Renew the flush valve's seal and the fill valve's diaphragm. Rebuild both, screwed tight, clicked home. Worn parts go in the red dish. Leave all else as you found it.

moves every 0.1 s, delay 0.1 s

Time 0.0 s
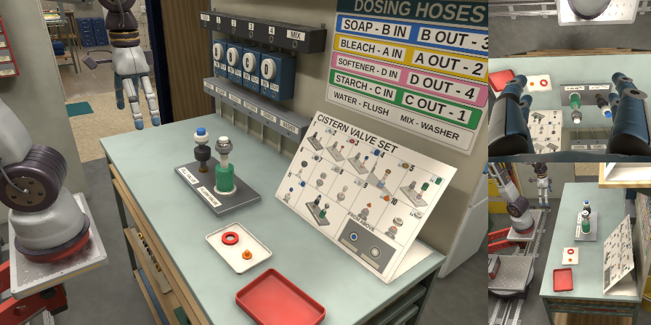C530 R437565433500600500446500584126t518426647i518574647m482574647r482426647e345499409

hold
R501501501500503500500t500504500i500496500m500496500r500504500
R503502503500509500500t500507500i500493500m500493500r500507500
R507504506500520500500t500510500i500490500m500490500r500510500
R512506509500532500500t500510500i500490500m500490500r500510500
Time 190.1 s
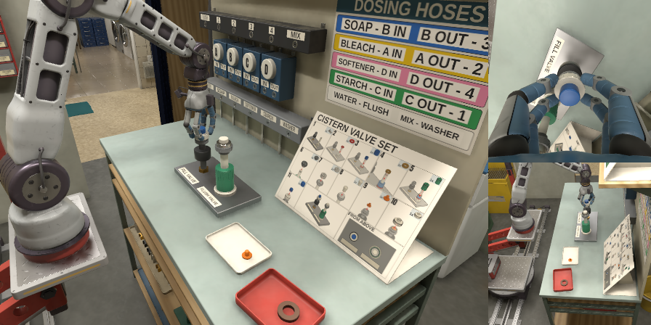C530 R463609503500600500537500593031t519477647i518524646m482524646r482476647e403502444

R500499500500436501500
R500499500500436500500
R500498501500436500500r500519493
R500498501500436500500
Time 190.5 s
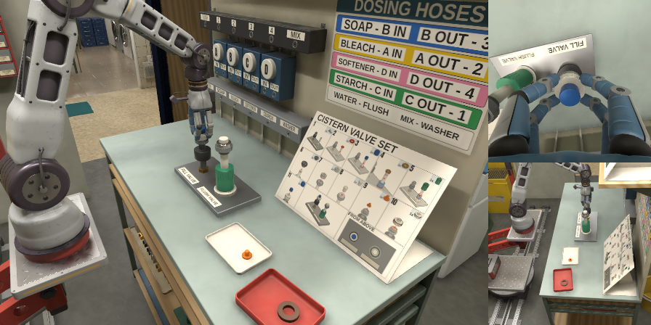C530 R463609502500600500451500587028t519478646i518523646m482523646r482478646e403502444

R500498500500436500500
R500497500500436500500
R500497500500435500500
R500498500500438500500
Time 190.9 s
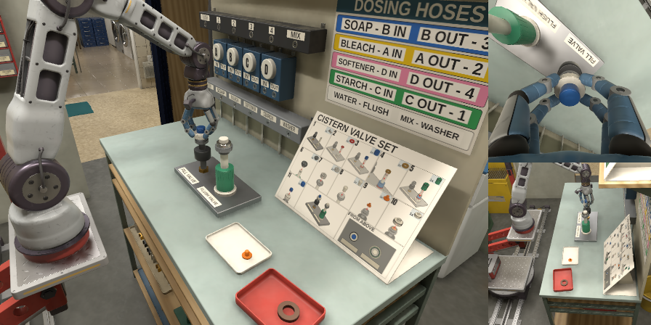C530 R463609503500600500401500517028t519478646i518523646m482523646r482478646e403502444

R500499500500448500500
R500499500499461500500
R500500500499479500500
R500500500500492500500
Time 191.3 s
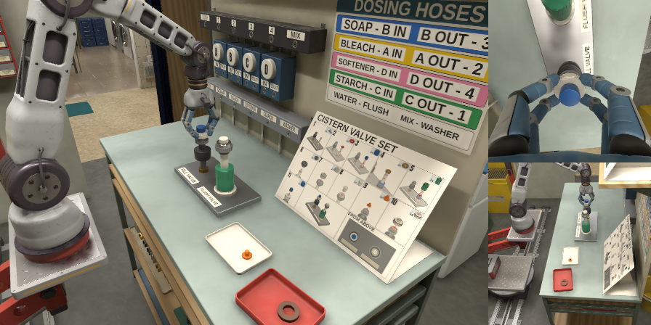C530 R463608503500600500412500453028t519478646i518523646m482523646r482478646e403502443

hold
hold
R500499500
R500494500
R500488500500501500500
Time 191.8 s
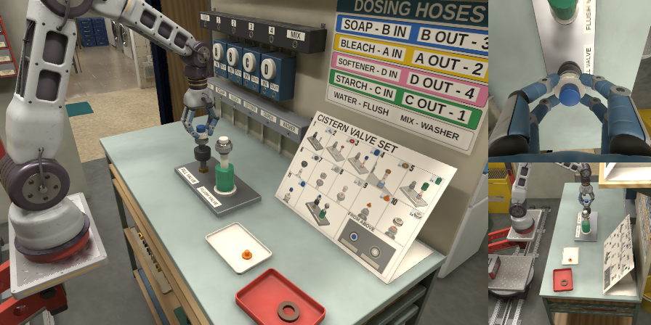C530 R463608503500600500413500450028t519478646i518523646m482523646r482478646e403502443

R498481498500502500500
R494479493500503500500
R485487483500505500500
R476501474500506500500
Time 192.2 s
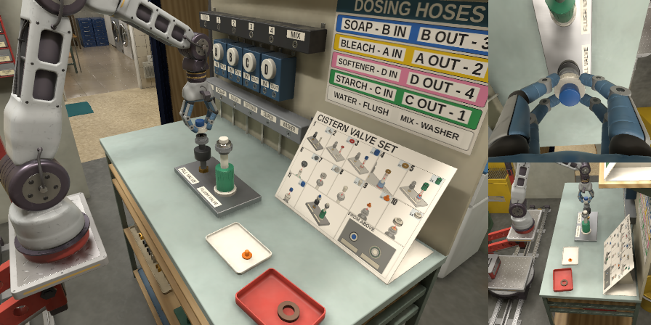C530 R462602502500600500412500452028t519478646i518523646m482523646r482478646e400501441

R469518466500508500500t499512495i501481493m501482493r501519493
R466530463500509501500i501481493m501482493r501519493
R467540463499509501500i501481493m501482493r501519493
R470546467499509500500i501481494m501482493r501519493
